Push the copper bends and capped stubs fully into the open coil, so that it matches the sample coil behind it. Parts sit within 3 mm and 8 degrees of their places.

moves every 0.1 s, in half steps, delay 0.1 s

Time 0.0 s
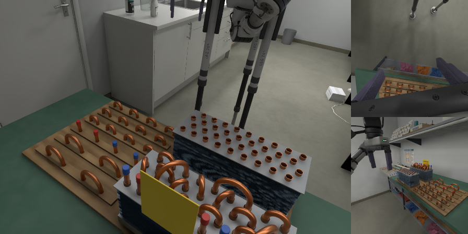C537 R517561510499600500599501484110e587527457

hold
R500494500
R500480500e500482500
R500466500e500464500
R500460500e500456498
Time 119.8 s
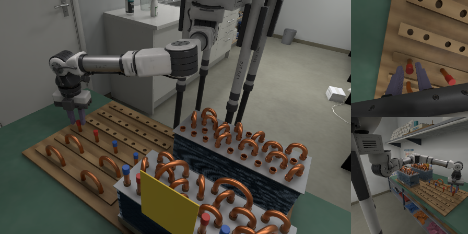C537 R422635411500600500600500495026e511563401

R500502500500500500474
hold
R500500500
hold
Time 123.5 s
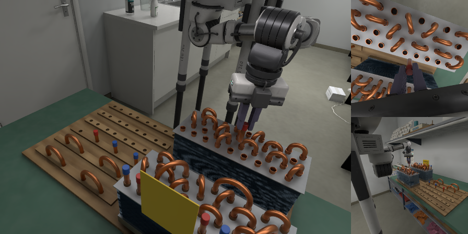C537 R552586354500600500600500495014e601547427

R510534497
R500520500
hold
hold
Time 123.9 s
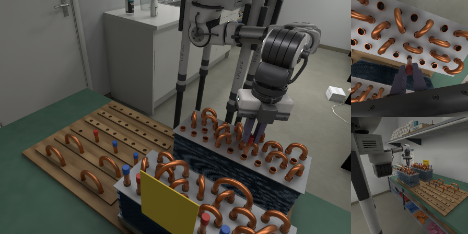C537 R555593352500600500600500495014e603550428

hold
R500506500
R500512500
R500518500500500498500
R498520500
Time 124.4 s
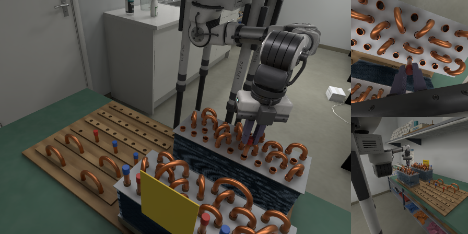C537 R555595352500600500600500495014e603551428

R498520500
R500514500
R500508500
hold
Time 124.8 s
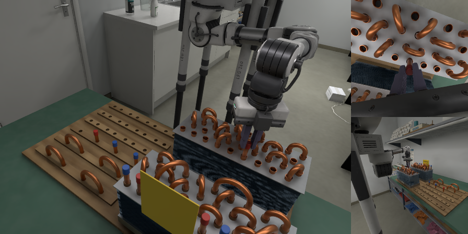C537 R555598352501600499600499495014e603552428

hold
R500502500500500500511
R500500500
hold
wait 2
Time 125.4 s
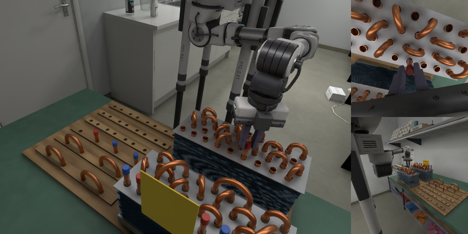C537 R555598352501600499600499495025e603552428

hold
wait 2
R500482500
R498464500
R488454502
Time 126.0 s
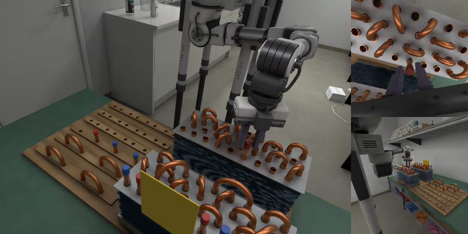C537 R555597352501600499600499495025e603552428

R473462508
R446482516
R420506522
R405522526
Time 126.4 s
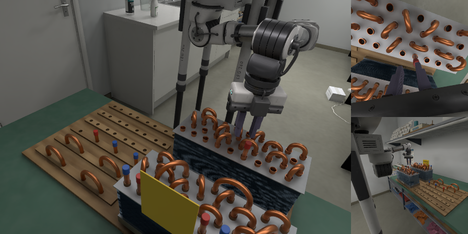C537 R547590355501600499600499495025e599548425

R397528529
R395530531
R395530529500500502500
R397530529
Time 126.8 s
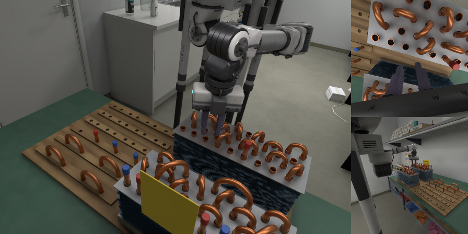C537 R526596360501600499600499495025e592549418

R397530529
R395530529
R395532531
R399536529
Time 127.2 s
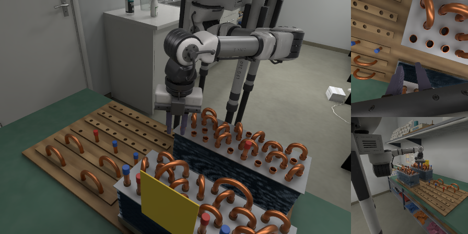C537 R506601366501600499600499495025e584551412

R405544528
R415562525
R428574521
R453578513
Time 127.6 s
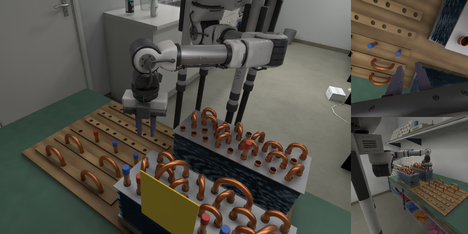C537 R486611372501600499600499495025e570554405

R477572505
R492556501
R496538501
R500520500
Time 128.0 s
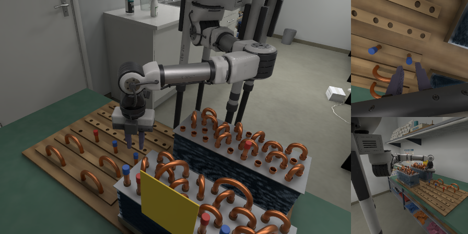C537 R480626373501600499600499495025e565561402

hold
hold
hold
R500512500
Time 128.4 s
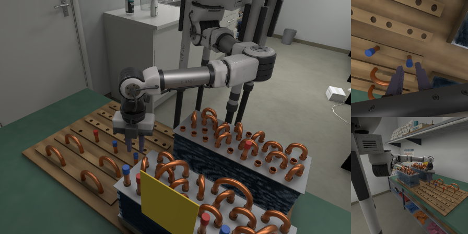C537 R480628373500600499600500495025e565563402

R500524500
R500532500
R498528500
R500522502
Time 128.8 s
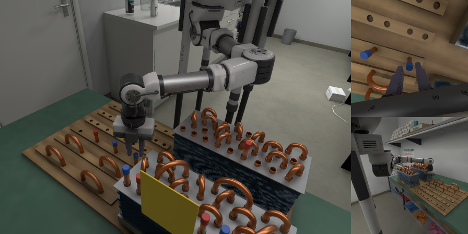C537 R480633373500600499600500495025e565565402

R500512500
R500504500
hold
R500500500500500502475
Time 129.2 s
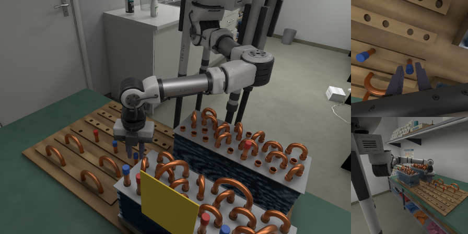C537 R480636373500600499600500495025e565566402

hold
hold
hold
hold
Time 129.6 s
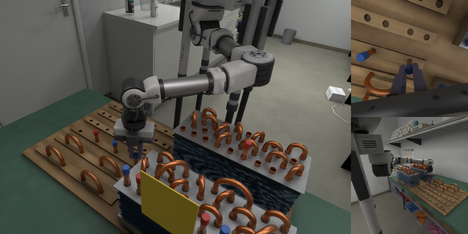C537 R480636373499600499600501495014e565566402

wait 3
R500484500
R502464500
R516438500500496500500
R531420502500492498500
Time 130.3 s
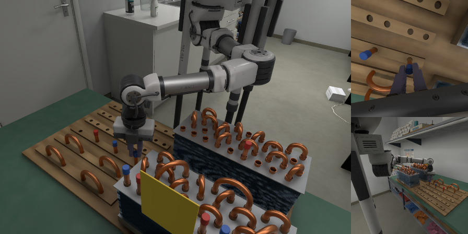C537 R480632373499600499600501495014e566564402

R546410499500488498500
R557410500502486500500
R564412497502486500500
R566414494500486500500
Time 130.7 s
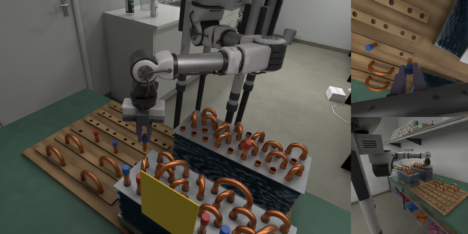C537 R490612373500600499600500504014e576553407

R570416492500486500500
R573420489502486500500
R581428486502486498500
R586436481500486498500
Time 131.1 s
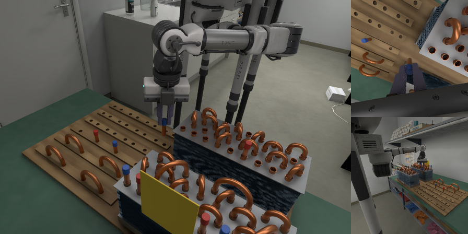C537 R505595371500600500599500514014e586545415

R590446477500486500500
R593454472500486500500
R598464467500486500500
R600470463500486498500
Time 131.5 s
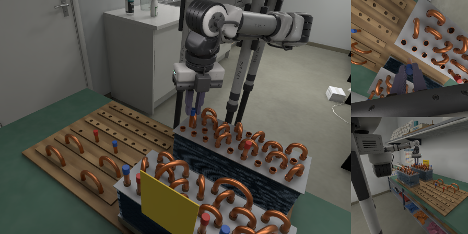C537 R522585367500600499597500523014e593542421

R597474458500486498500
R596476454500486500500
R596484450500486500500
R593494448500486498500
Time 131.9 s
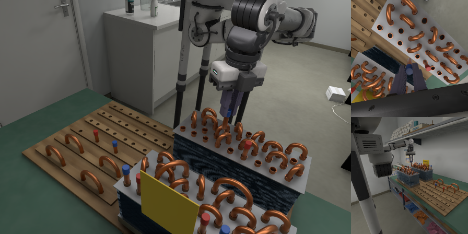C537 R542579359500600500595500533014e599541427

R582516452500488498500
R567538458500488498500
R546556469500490498500
R524562482498492500500
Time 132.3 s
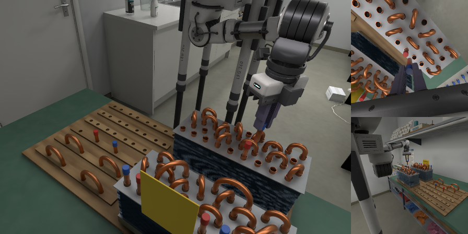C537 R561583348500600500591500542014e600545427

R509554493498494500500
R504538499
R500518500
hold
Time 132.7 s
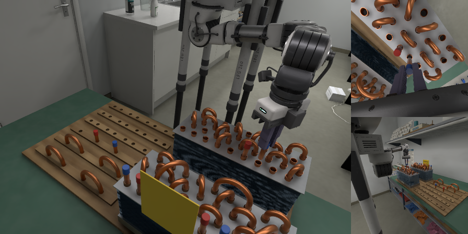C537 R563592347501600500589500545014e602549427

hold
hold
R500508502
R500514502
R500520500
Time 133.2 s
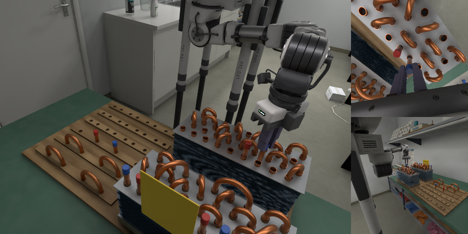C537 R563594347501600499589500545014e602549427

R500520500500498500500
R500518500
R500514500
R500508500
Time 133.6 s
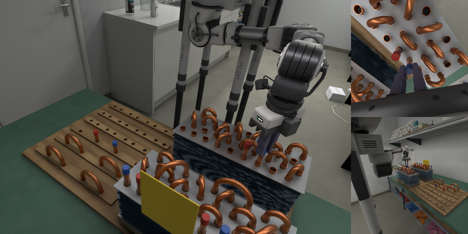C537 R563598347501600499589500546014e603552427

hold
hold
R500502500500500500511
R500500500
hold
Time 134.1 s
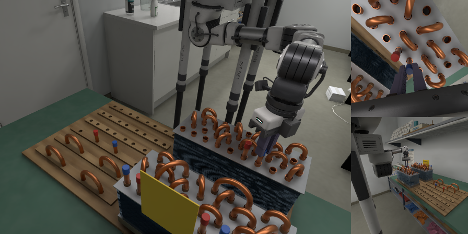C537 R563598347500600499589500546016e603552428

hold
hold
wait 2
R500482500
R498464500
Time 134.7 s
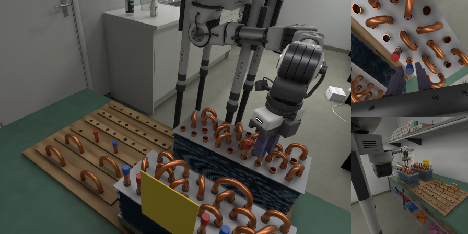C537 R563598347501600499589500546025e603552428

R487452506
R473456512
R447476522
R422500532
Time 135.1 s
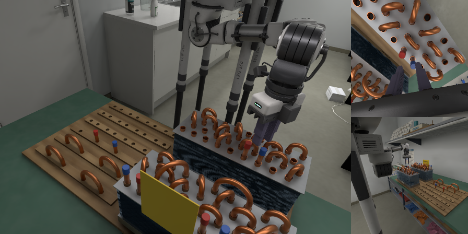C537 R559589349500600499589500546025e601547427

R405516540
R401522543
R401526543
R401526543
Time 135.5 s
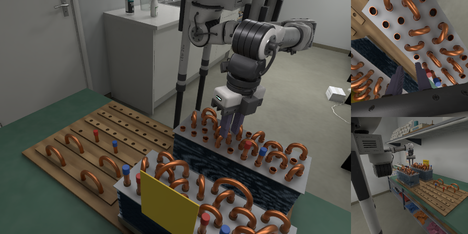C537 R537593358501600499589500546025e598547424

R399526543
R401526543
R401526543
R401526543
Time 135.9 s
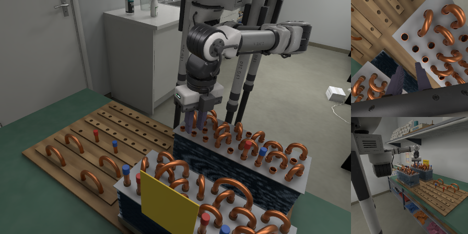C537 R519598366501600499589500546025e593548419

R401528543
R401528543
R401528543
R401530543
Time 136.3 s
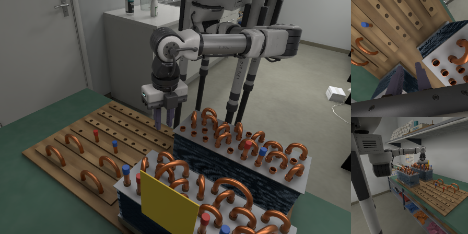C537 R498603374501600499589500546025e582549411

R401532543
R401532541
R403532540
R403532542
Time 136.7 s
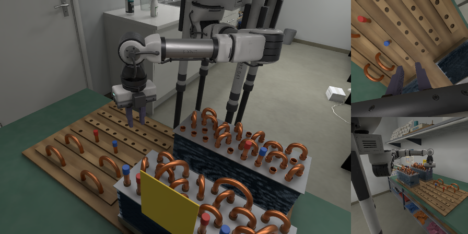C537 R475611384501600499589500546025e563551402

R403534542
R403534540
R403536540
R407536540
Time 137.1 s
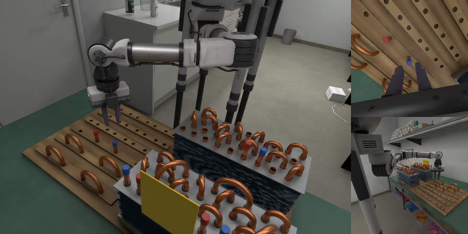C537 R457617392500600499589500546025e549553399

R422538534
R439538525
R466536515
R489530506
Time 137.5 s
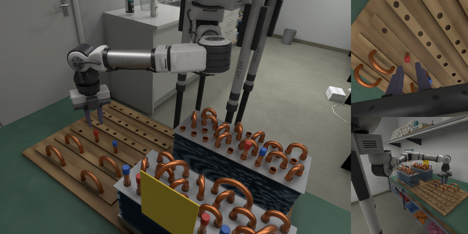C537 R441626399500600499589500546025e531558398

R500518500
hold
hold
hold
R500512500502502500500
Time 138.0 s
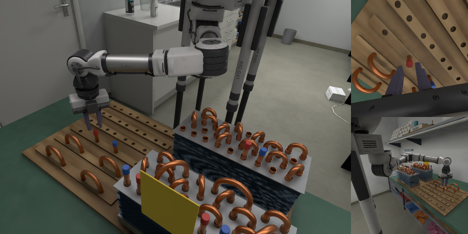C537 R441629399500600499589500546025e531559398

R500524500
R500530500
R500528500
R500522500
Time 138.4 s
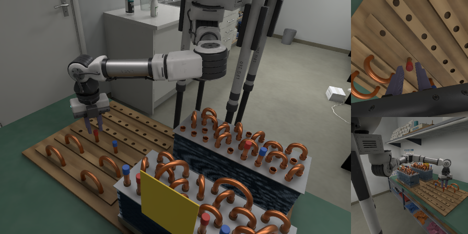C537 R441633399500600500589500545025e530562397

R500514500500500502500
hold
hold
hold
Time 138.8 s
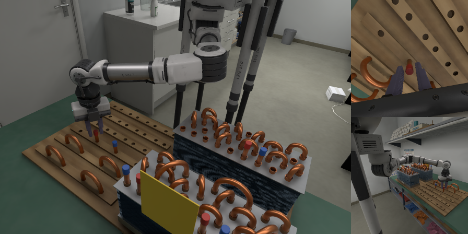C537 R441636399499600500589500545025e531563397

R500500500500500500475
hold
hold
hold
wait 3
